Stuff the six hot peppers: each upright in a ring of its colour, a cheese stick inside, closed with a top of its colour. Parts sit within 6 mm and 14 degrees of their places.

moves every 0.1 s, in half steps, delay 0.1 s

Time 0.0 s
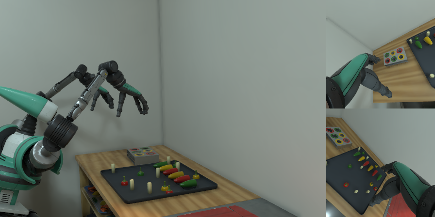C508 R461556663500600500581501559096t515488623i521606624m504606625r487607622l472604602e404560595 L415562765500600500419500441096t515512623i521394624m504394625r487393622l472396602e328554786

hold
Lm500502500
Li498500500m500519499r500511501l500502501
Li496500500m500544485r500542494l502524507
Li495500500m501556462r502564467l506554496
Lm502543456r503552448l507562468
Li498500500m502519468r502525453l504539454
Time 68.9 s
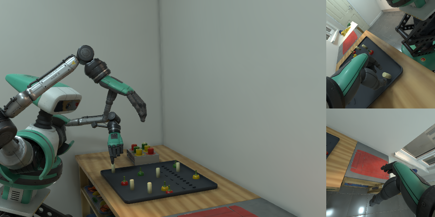C508 R465544551500600500600500502096t515488623i521606624m504606625r487607622l472604602e375543527 L430625727500600500489500599018t515476625i515430625m507456574r490460566l479461559e351584771

L500516500t500488499i500511500
Lt500494500i501510500
L500502500t500495500
Lt501496499i501503499m500500499
Lt501494498m500500497r500500498l500500498
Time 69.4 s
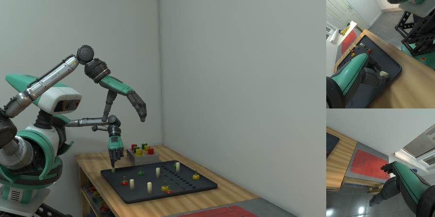C508 R465543551500600500600500502096t515488623i521606624m504606625r487607622l472604602e375543527 L430628727500600500489500599006t515469625i516439626m507456574r490460566l479461559e350584771

Lt501495498r500500497
Li500504499m500500497l501500497
Lt500497499m500500497r500500497
hold
L500492500r500499498l500499499
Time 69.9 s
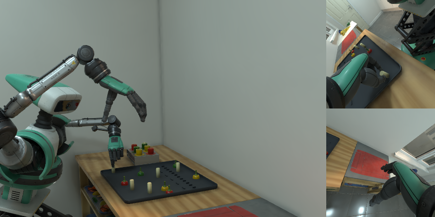C508 R465544551499600500600501502096t515488623i521606624m504606625r487607622l472604602e375543527 L430628727500600500489500599005t515467624i515438626m507456570r490460563l479461557e350584771

L500478503
L506466522500496500500
L515464551500490500500
L524464579500484500500
L528464597500480500500
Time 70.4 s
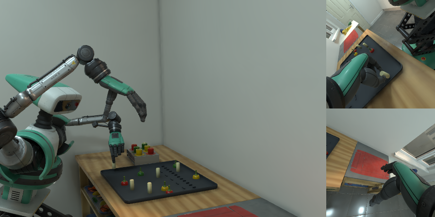C508 R465544551500600500600500502096t515488623i521606624m504606625r487607622l472604602e375543527 L432623732500600500486500599005t515468624i515439626m507456569r490459561l479460555e350584771

L531464604500478500500e515504503
L531466607500478500500
L533468608500478500500
L533470608502478501500
L533472608502476501500
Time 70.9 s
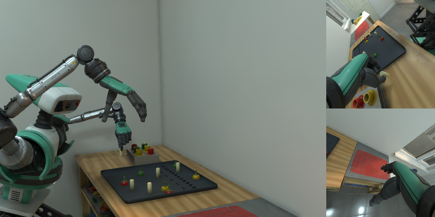C508 R465544551500600500600500502096t515488623i521606624m504606625r487607622l472604602e375543527 L439614758500600499468501595005t515468624i515439626m507456569r490459561l479460555e354584772

L533474608503476500500
L533476608503476500500
L533478608503478500500
L532484602502480501500
L529488593502482501500
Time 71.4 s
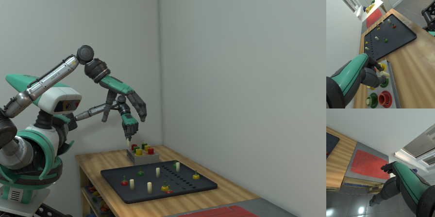C508 R465543551500600500600500502096t515488623i521606624m504606625r487607622l472604602e375543527 L447608786500600499449501586005t515468624i515439626m507456569r490459561l479460555e367581773

L523494574503486500500
L515498551503492500500
L509500529503496500500
hold
L500500503
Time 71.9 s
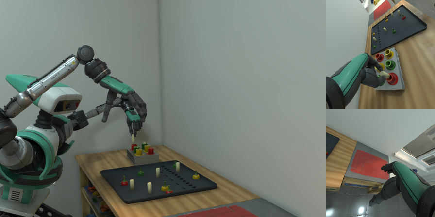C508 R465544551500600500600500502096t515488623i521606624m504606625r487607622l472604602e375543527 L452606802500600499440501580005t515468624i515439626m507456569r490459561l479460555e381579772

L500500500
hold
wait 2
L501512498
L501526498
L501536498
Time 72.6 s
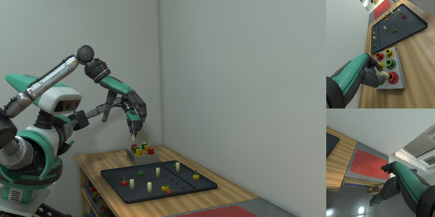C508 R465543551499600500600501502096t515488623i521606624m504606625r487607622l472604602e375543527 L452607802500600500440500580005t515468624i515439626m507456569r490459561l479460555e381579772

L500538500
L500536500
L499532502t501497499i500503499
L500522500t500499500i500501500
L500512500t500501500i500499500
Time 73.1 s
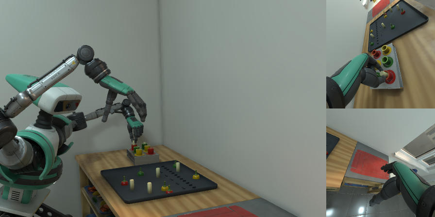C508 R465543551499600500600501502096t515488623i521606624m504606625r487607622l472604602e375543527 L452616802500600500440500580005t515468624i515439626m507456569r490459561l479460555e378581772

Lt500501500i500498500
Lt500502500i500498500
Lt500503500i500497500
Lt500504500i499496500
Lt500502500m500500502r500500502l500500502
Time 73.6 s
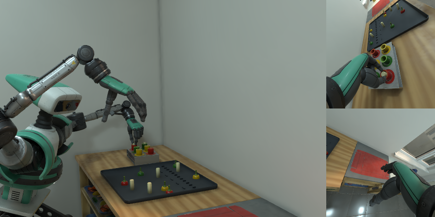C508 R465543551500600500600500502096t515488623i521606624m504606625r487607622l472604602e375543527 L452618802500600500440500580009t515470624i515436626m507456569r490459561l479460555e378581772

L498498499
L498484499
L504472495t500502500i500499500m499500502r500500502l500500502
L521468471t500504500i500497500m499500502
L540474445r500500502
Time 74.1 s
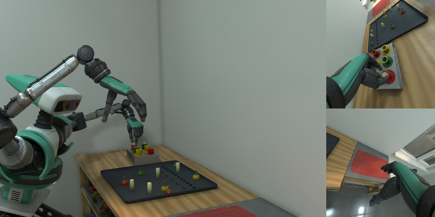C508 R465543551500600500600500502096t515488623i521606624m504606625r487607622l472604602e375543527 L452615802500600500440500580013t515473624i515433626m507456571r490459563l479460558e378581772

L554482426m500500502l500501501
L561492416r500501501
L565502411r500501501
L566506410
L565508411e528494496
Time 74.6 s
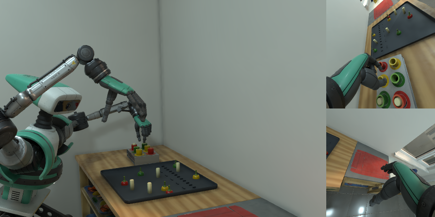C508 R465544551499600500600501502096t515488623i521606624m504606625r487607622l472604602e375543527 L466612784500600500440500580018t514476624i515430626m506456574r490460565l478461559e381581772

L565508411501500498500
L564508413
L564514413
L564514413
L565514411
